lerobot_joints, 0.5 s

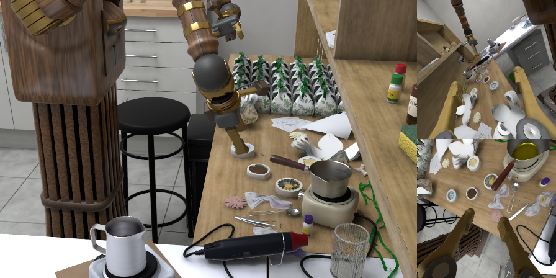R joints 123 6 -33 93 74 -58 99, 514 -360 188, 28 44 -85, 10 -90 -43, 48. L joints 116 48 24 98 32 -63 19, 436 175 259, -5 -99 -16, -92 10 -38, 100. Torso joints 417. Camera 541 -1435 704, -8 90 -44, 100 9 1
{"right_j1.pos": 122.8, "right_j2.pos": 6.1, "right_j3.pos": -32.7, "right_j4.pos": 92.7, "right_j5.pos": 74.2, "right_j6.pos": -58.4, "right_j7.pos": 98.7, "right_grip.pos": 48, "left_j1.pos": 116.3, "left_j2.pos": 48.1, "left_j3.pos": 23.8, "left_j4.pos": 98.1, "left_j5.pos": 32.4, "left_j6.pos": -62.7, "left_j7.pos": 18.6, "left_grip.pos": 100, "t1.pos": 416.8}

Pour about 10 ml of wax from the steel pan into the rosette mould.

{"right_j1.pos": 103.2, "right_j2.pos": -0.8, "right_j3.pos": -40.8, "right_j4.pos": 55.2, "right_j5.pos": 59.3, "right_j6.pos": -73.4, "right_j7.pos": 153.0, "right_grip.pos": 48, "left_j1.pos": 116.3, "left_j2.pos": 48.1, "left_j3.pos": 23.8, "left_j4.pos": 98.1, "left_j5.pos": 32.4, "left_j6.pos": -62.8, "left_j7.pos": 18.5, "left_grip.pos": 100, "t1.pos": 416.8}
